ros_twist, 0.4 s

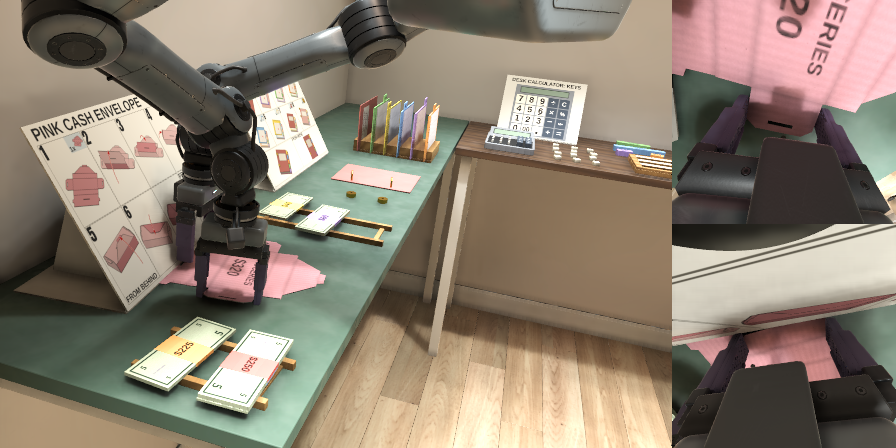R 499 40 23, 2 4 -100, 44 -90 -2, 94. L 339 105 15, 3 3 -100, -80 -60 -4, 81. Base. Camera -310 694 489, 56 -74 -37, -77 -63 9

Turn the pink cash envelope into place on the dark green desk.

right_twist: {linear: {x: 0.000, y: 0.000, z: 0.000}, angular: {x: 0.00, y: 0.00, z: 0.00}}
right_gripper: {position: 0.094}
left_twist: {linear: {x: -0.002, y: -0.004, z: -0.002}, angular: {x: 0.00, y: 0.01, z: 0.04}}
left_gripper: {position: 0.069}
cmd_vel: {linear: {x: 0.000, y: 0.000}, angular: {z: 0.000}}
